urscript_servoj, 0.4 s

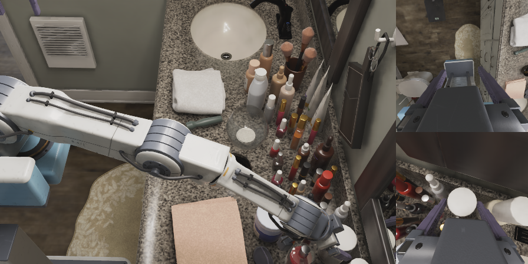R joints 105 84 37 31 32 -52, 158 -882 104, 14 -56 -82, -97 -24 0, 76. L joints -40 23 87 -1 71 41, 622 -84 400, 0 0 -100, 0 -100 0, 80. Torso joints 840. Camera -215 -558 1026, 60 2 -80, 3 -100 0
servoj([1.8342, 1.4727, 0.6418, 0.5497, 0.5591, -0.9060]) # right
rq_move(13) # right
servoj([-0.7028, 0.3993, 1.5109, -0.0105, 1.2373, 0.7076]) # left
rq_move(0) # left
set_torso([0.840])

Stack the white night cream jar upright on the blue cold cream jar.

servoj([1.8292, 1.5431, 0.5216, 0.5128, 0.5968, -0.8577]) # right
